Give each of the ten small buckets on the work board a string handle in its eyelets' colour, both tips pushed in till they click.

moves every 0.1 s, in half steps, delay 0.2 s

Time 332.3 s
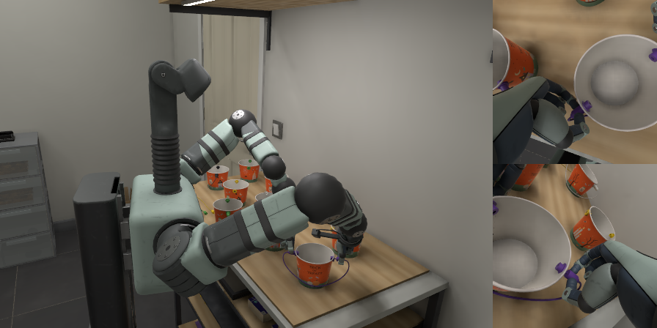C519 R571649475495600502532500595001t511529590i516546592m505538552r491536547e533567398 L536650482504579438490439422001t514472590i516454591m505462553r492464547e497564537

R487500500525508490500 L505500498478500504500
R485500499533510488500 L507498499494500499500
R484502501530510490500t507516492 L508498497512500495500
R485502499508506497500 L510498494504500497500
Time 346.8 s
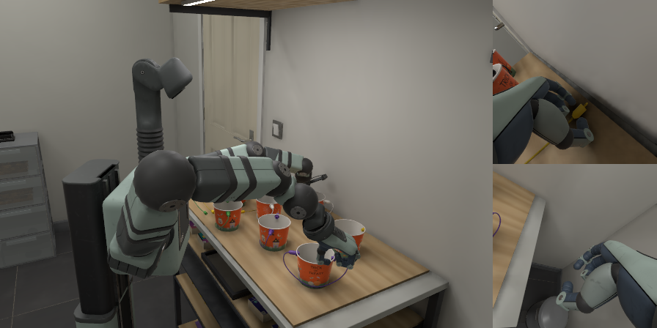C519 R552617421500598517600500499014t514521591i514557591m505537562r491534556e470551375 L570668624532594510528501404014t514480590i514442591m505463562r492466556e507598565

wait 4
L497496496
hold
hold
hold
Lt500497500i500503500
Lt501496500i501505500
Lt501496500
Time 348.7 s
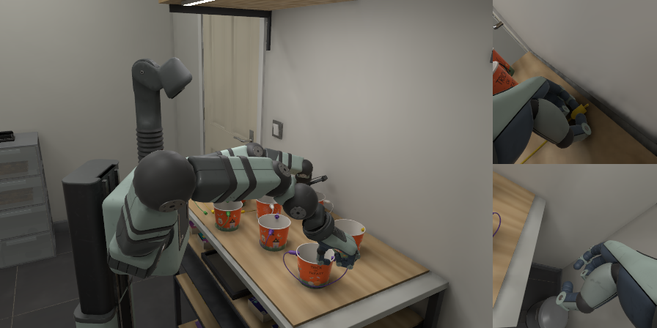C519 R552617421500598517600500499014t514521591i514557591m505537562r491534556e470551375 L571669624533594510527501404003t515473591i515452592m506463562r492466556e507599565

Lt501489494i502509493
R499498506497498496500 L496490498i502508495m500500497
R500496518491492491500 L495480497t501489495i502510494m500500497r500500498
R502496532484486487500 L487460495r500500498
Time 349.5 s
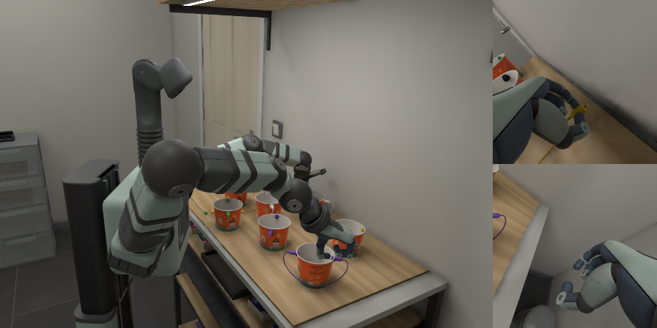C519 R554616428509599506599490510014t514521591i514557591m505537562r491534556e472548381 L568659622533594510527501404001t514472590i517453591m506463556r492466551e504591568

R504494549477480479500 L498386486502504483500
R503494548477480479500 L511388483504508475500
R503492548478478478500 L522390479504510470500m500499499r500499499
R503492547478478478500 L525390472505510469500
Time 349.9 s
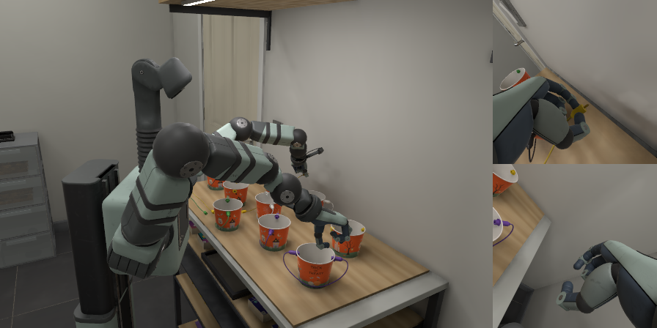C519 R555614439525597491594479527014t514521591i514557591m505537562r491534556e474544391 L566636620541591510525499403001t514472590i517453591m506463554r492466549e494577571

R502494546476480477500 L528392467504510470500
R500494545476480477500 L526394462505510471500e476474499
R500494545477480479500 L524396456505510471500t502490495r500499499
R501494543477480479500 L515400447504510470500
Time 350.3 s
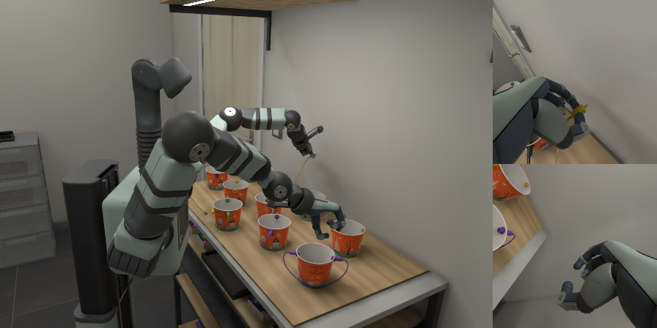C519 R557613449542588480584470546014t514521591i514557591m505537562r491534556e475541402 L573613614560580509517498402001t514472590i517453591m506462553r492465548e486568572

R501494543476480477500 L506406434505510469500
R498494544476480477500 L490416421505510469500
R498494544476482477500 L477430412504510470500
R498494544476482477500e509506549 L477436408504510470500
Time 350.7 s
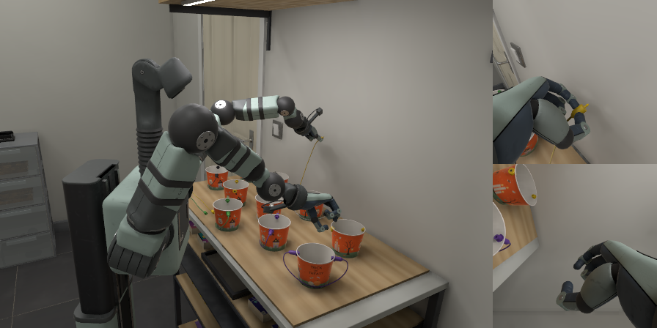C519 R558612459559576473571468563014t514521591i514557591m505537562r491534556e476540413 L577593602576565507510498400001t515472590i517453591m506462553r492464547e479562572

R498496544476482477500 L490434408504510470500
R501498543476482477500 L508434408504510470500
R501500543476482477500e516514544 L521436405504510470500
R500500545476484477500e525518535 L528442404504510470500
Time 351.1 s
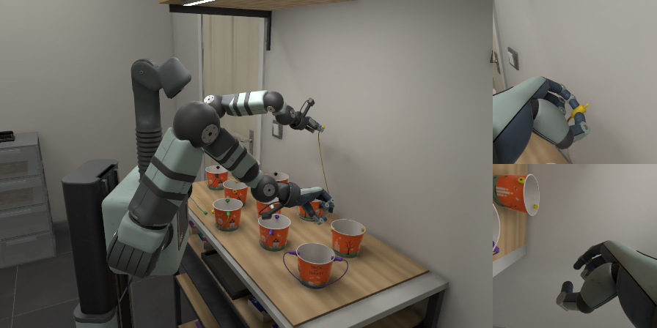C519 R558610469574560469556469577014t514521591i514557591m505537562r491534556e476541423 L574578584589546502502500400001t515472590i517453591m506462553r492464547e472557572

R499500547476484477500e530524529 L529446403505510471500
R498500548474484476500e537528525 L530448401505512471500
R499502547474484476500e537530525 L528450400504512470500
R501502547474486476500e531528527 L526452399504510470500t503490496
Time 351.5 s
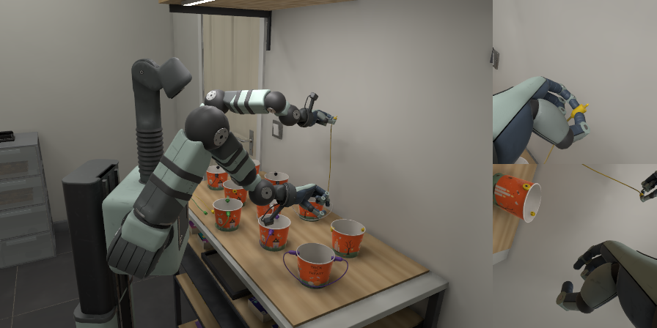C519 R559610479587540470542476588014t514521591i514557591m505537562r491534556e480544431 L581565564596527497496504400001t515472590i517453591m506462553r492464547e475552564

R500504549474486476500e533532523 L524452398504510470500
R500504549474486476500e533532519 L524454398504510470500
R501504547476486477500e529530519 L523454397504510470500
R500504545477486479500e522526518 L520456394504510470500
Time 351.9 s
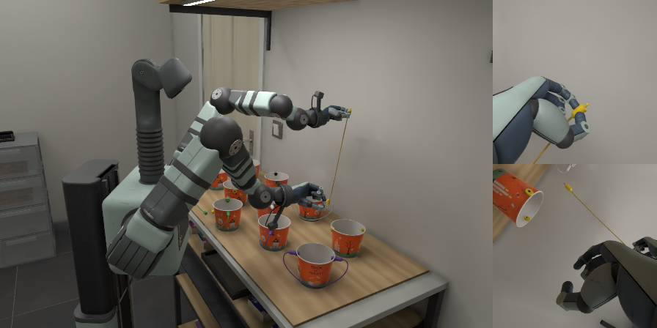C519 R560610489595519474529488595014t514521591i514557591m505537562r491534556e487550437 L587555543599506490489508401001t516472590i517453591m506462553r492464547e481548552

R500502536482490482500e520522510 L514456393504510470500
R500500522488494487500e516516504 L509456393505510469500
L503458392505510469500
L498464396505510473500
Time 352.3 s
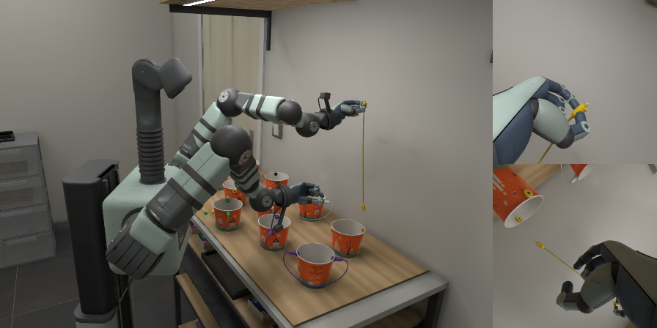C519 R561610498598503480521499598014t514521591i514557591m505537562r491534556e492556440 L592546523598488483485513402001t516472590i517453591m506462553r492464547e488547537

L492468404505508478500
L489474420504506484500
L487482442
L489490468
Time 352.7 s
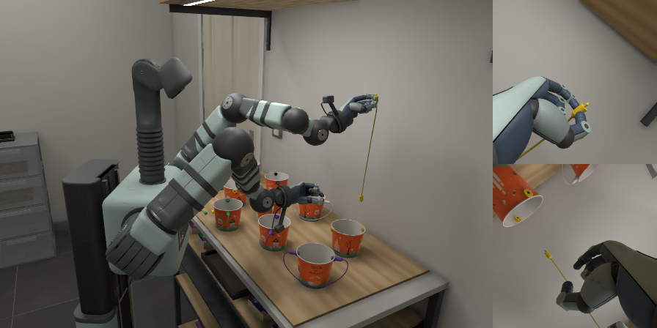C519 R561610499598500481519500598014t514521591i514557591m505537562r491534556e493557440 L592537499592468476481520404001t516472590i517453591m506462553r492464547e492549522

L493494487
hold
hold
hold
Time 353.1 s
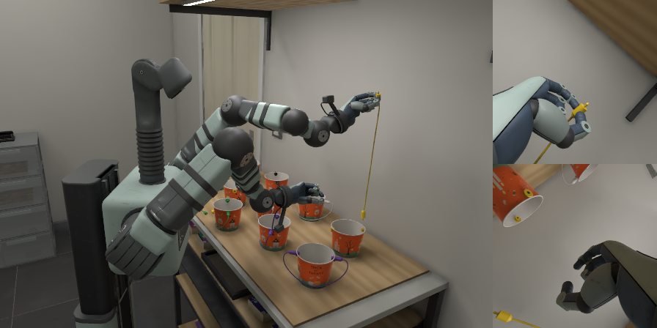C519 R561610499598500481519500598014t514521591i514557591m505537562r491534556e493557440 L591535493591467475481521404001t516472590i517453591m506462553r492464547e493550516

hold
R495500497 L496500500
hold
hold
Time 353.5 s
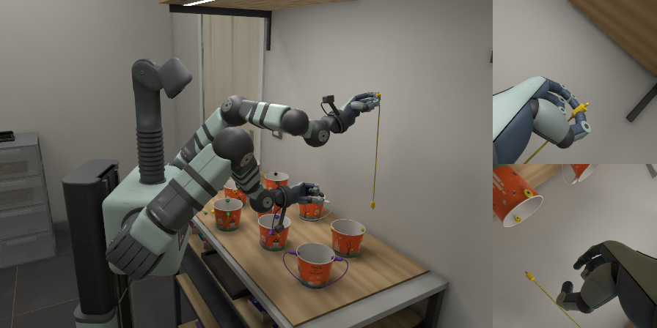C519 R561610499598500481519500598014t514521591i514557591m505537562r491534556e493557440 L591535493591467475481521404001t516472590i517453591m506462553r492464547e493550516

hold
hold
hold
hold
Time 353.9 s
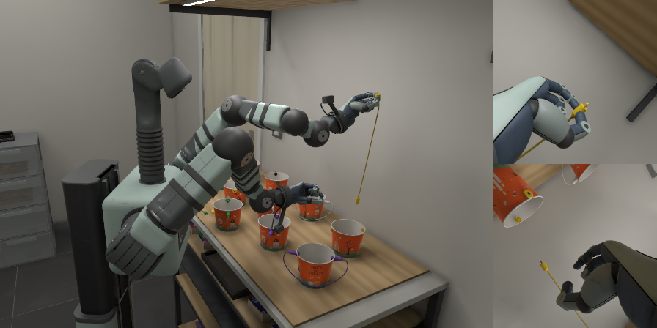C519 R561610499598500481519500598014t514521591i514557591m505537562r491534556e493557440 L590535493591467475481521404001t516472590i517453591m506462553r492464547e493550516

hold
hold
hold
hold
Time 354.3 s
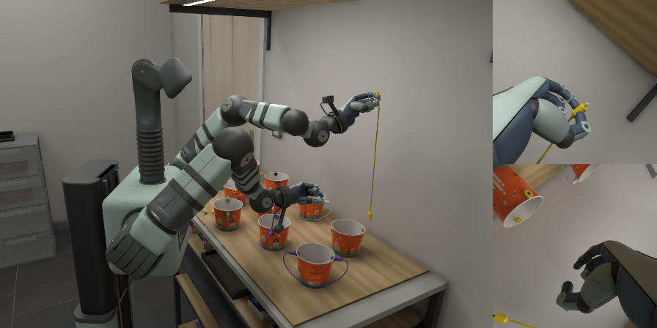C519 R561610499598500481519500598014t514521591i514557591m505537562r491534556e493557440 L590535493591467475481521404001t516472590i517453591m506462553r492464547e493550516

hold
hold
hold
hold
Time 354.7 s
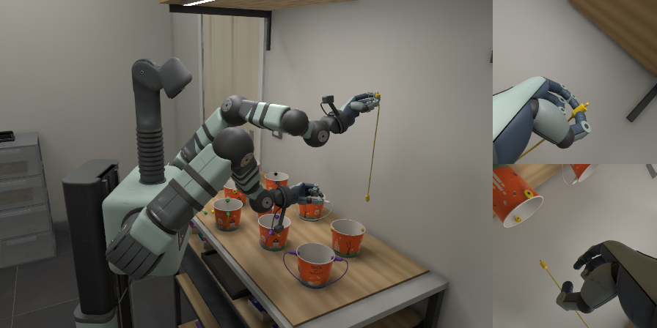C519 R561610499598500481519500598014t514521591i514557591m505537562r491534556e493557440 L590535493591467475481521404001t516472590i517453591m506462553r492464547e493550516

hold
hold
hold
hold
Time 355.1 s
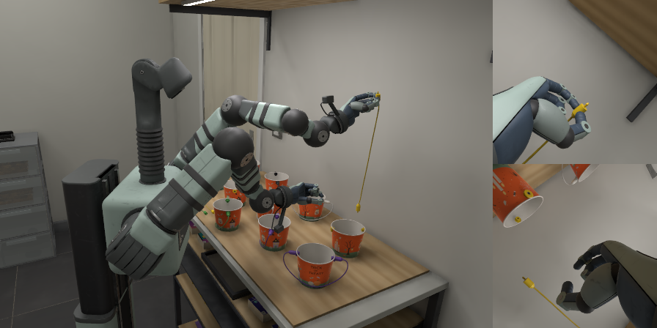C519 R561610499598500481519500598014t514521591i514557591m505537562r491534556e493557440 L590535493591467475481521404001t516472590i517453591m506462553r492464547e493550516

hold
hold
hold
hold
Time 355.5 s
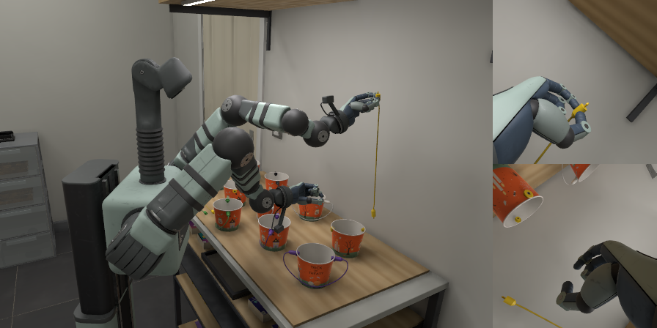C519 R561610499598500481519500598014t514521591i514557591m505537562r491534556e493557440 L590535493591467475481521404001t516472590i517453591m506462553r492464547e493550516

hold
hold
hold
hold
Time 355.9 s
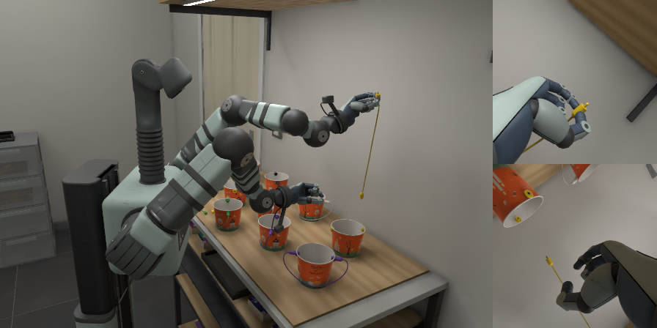C519 R561610499598500481519500598014t514521591i514557591m505537562r491534556e493557440 L590535493591467475481521404001t516472590i517453591m506462553r492464547e493550516

hold
hold
hold
hold
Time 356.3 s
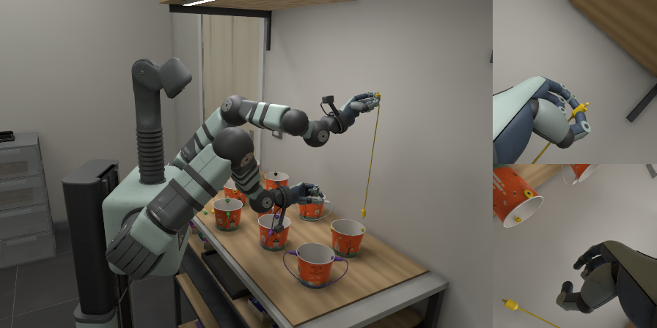C519 R561610499598500481519500598014t514521591i514557591m505537562r491534556e493557440 L590535493591467475481521404001t516472590i517453591m506462553r492464547e493550516

hold
hold
hold
hold
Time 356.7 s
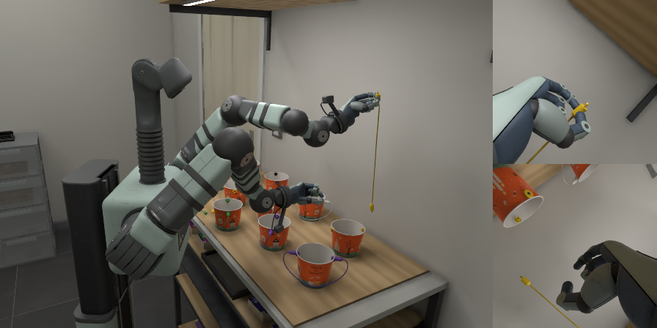C519 R561610499598500481519500598014t514521591i514557591m505537562r491534556e493557440 L590535493591467475481521404001t516472590i517453591m506462553r492464547e493550516

hold
hold
hold
hold
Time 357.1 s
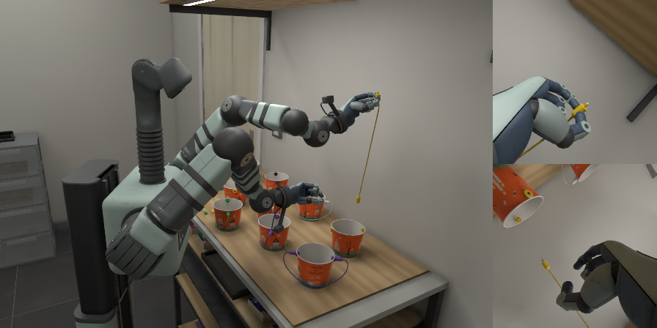C519 R561610499598500481519500598014t514521591i514557591m505537562r491534556e493557440 L590535493591467475481521404001t516472590i517453591m506462553r492464547e493550516

hold
hold
hold
hold
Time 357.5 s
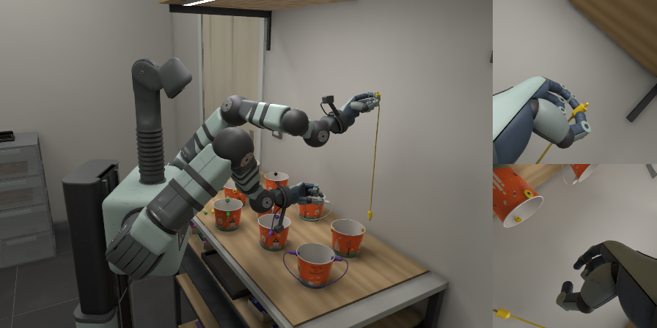C519 R561610499598500481519500598014t514521591i514557591m505537562r491534556e493557440 L590535493591467475481521404001t516472590i517453591m506462553r492464547e493550516

hold
hold
hold
hold
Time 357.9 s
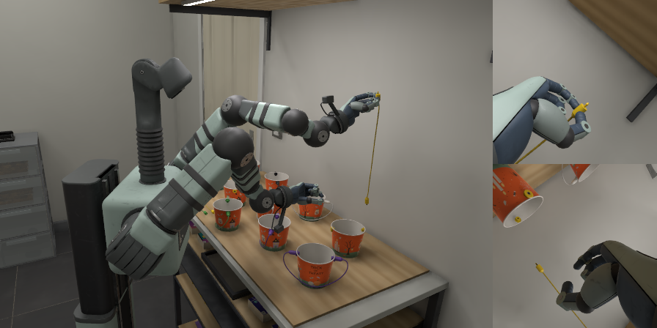C519 R561610499598500481519500598014t514521591i514557591m505537562r491534556e493557440 L590535493591467475481521404001t516472590i517453591m506462553r492464547e493550516

hold
hold
Li501511493
hold
